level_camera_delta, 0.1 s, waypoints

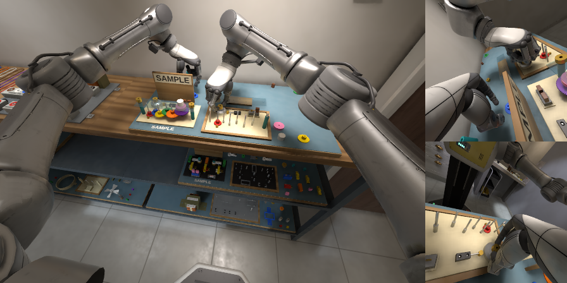R 28 387 524, -1 100 0, -70 -1 -71, 6, tips 17 35 123, 18 67 124, 7 47 80, -11 43 71. L -87 364 657, 0 100 0, -100 0 -10, 12, tips 15 -31 134, 16 -71 135, 7 -47 80, -11 -43 71. Base. Camera 1296, 0 74 68, 100 0 0

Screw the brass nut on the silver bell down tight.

R500500499500507499494t501508498i501495498m500500498r500500498 L501499500500499501501t500500500i500500500m500500500r500500500 B500500500
